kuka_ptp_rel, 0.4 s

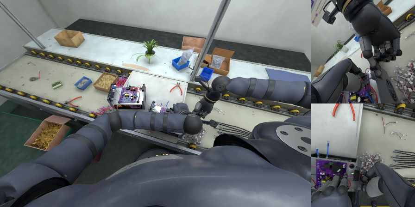R joints 62 83 -90 127 91 -67 101, 288 -253 200, -43 72 -55, 24 -49 -84, 0, tips 11 43 121, 19 50 125, 6 44 68, -10 42 60, -21 40 55. L joints 49 -15 -96 98 9 -105 83, 323 -201 183, 11 8 -99, -95 30 -8, 0, tips 16 -40 124, 20 -51 126, 6 -45 63, -11 -43 56, -22 -42 51. Torso joints 760. Base. Head -13 60. Camera 115 -15 730, 49 -11 -86, -23 -97 0

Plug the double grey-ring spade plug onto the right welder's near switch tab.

R: PTP_REL {A1 0.05, A2 -0.30, A3 0.06, A4 -0.11, A5 -0.02, A6 -0.09, A7 0.22}
L: PTP_REL {A1 -0.15, A2 -0.40, A3 -0.07, A4 -0.31, A5 -0.09, A6 -0.09, A7 0.04}
L: SET_thumb({thumb_x 1.8, thumb_y -10.3, thumb_z -5.5})
L: SET_index({index_x 2.0, index_y 10.4, index_z -7.0})
